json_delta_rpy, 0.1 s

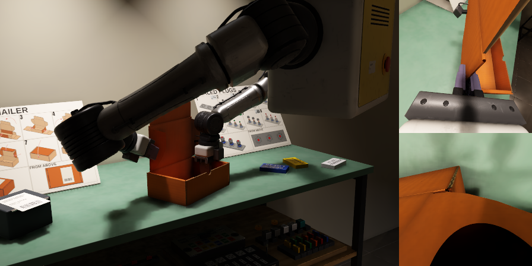R 449 -167 25, 0 0 -100, -1 -100 0, 30. L 518 34 136, -5 -86 -50, -100 6 -1, 5. Base. Camera -285 900 442, 57 -79 -21, -81 -58 -2

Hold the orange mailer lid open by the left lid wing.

{"right": {"position": {"x": -0.3, "y": -0.3, "z": 3.2}}, "left": {"grip": 0.01}}
